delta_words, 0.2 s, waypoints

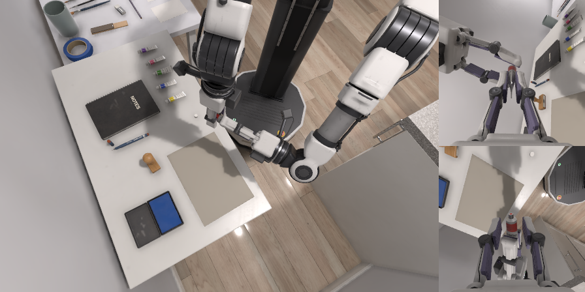R 16 539 284, 0 100 0, 48 0 87, 34. L 44 549 268, -87 -6 48, 12 94 33, 11. Camera 753, 4 94 35, 100 -5 0

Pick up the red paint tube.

R left 4 up 1 away 2 tipaway 0 L right 3 up 1 near 1 tipaway 0 close 1
